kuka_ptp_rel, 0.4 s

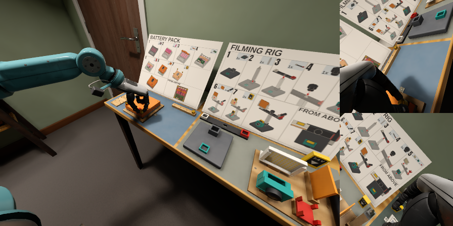R joints 135 75 -68 121 92 -100 46, 478 -332 217, 0 0 -100, 100 0 0, 16, tips 15 25 125, 15 69 126, 6 43 74. L joints 141 76 -113 117 103 -56 -6, 531 291 54, 0 0 -100, -72 70 0, 3, tips 15 -33 124, 16 -59 125, 7 -45 63. Torso joints 97. Base. Head 24 41. Camera 249 35 352, 69 31 -66, 41 -91 0

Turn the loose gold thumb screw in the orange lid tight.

R: GRIP(16.6)
L: PTP_REL {A1 -10.45, A2 -11.10, A3 7.84, A4 -20.64, A5 25.19, A6 -20.09, A7 -54.72}
L: GRIP(0.0)
